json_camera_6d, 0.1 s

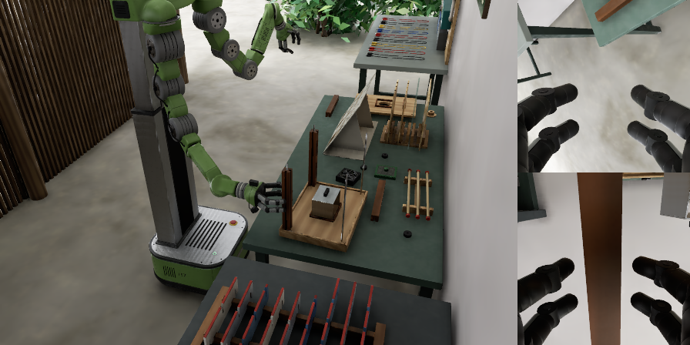R 94 95 1580, 92 18 -35, 39 -51 77, 50, tips 18 -33 147, 18 33 146, -18 33 146, -18 -33 146. L 179 -670 2409, 45 47 76, -58 80 -15, 46, tips 19 31 147, 18 -31 147, -18 -31 147, -18 31 147. Base. Camera 1085, -4 -84 -54
{"right": {"position": [0.094, 0.095, 1.580], "rotation": [0.038, 0.840, 0.541, 0.390, -0.510, 0.766], "gripper": 0.050, "thumb": [0.018, -0.033, 0.147], "index": [0.018, 0.033, 0.146], "middle": [-0.018, 0.033, 0.146], "ring": [-0.018, -0.033, 0.146]}, "left": {"position": [0.179, -0.670, 2.409], "rotation": [0.682, 0.371, -0.630, -0.578, 0.801, -0.154], "gripper": 0.046, "thumb": [0.019, 0.031, 0.147], "index": [0.018, -0.031, 0.147], "middle": [-0.018, -0.031, 0.147], "ring": [-0.018, 0.031, 0.147]}, "base": [0.000, 0.000, 0.000]}

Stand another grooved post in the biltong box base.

{"right": {"position": [0.065, 0.089, 1.588], "rotation": [0.098, 0.805, 0.586, 0.373, -0.575, 0.728], "gripper": 0.045, "thumb": [0.018, -0.028, 0.146], "index": [0.018, 0.030, 0.146], "middle": [-0.018, 0.029, 0.146], "ring": [-0.018, -0.030, 0.146]}, "left": {"position": [0.179, -0.670, 2.409], "rotation": [0.682, 0.370, -0.631, -0.578, 0.802, -0.154], "gripper": 0.046, "thumb": [0.019, 0.031, 0.147], "index": [0.018, -0.031, 0.147], "middle": [-0.018, -0.031, 0.147], "ring": [-0.018, 0.031, 0.147]}, "base": [0.000, 0.000, 0.000]}
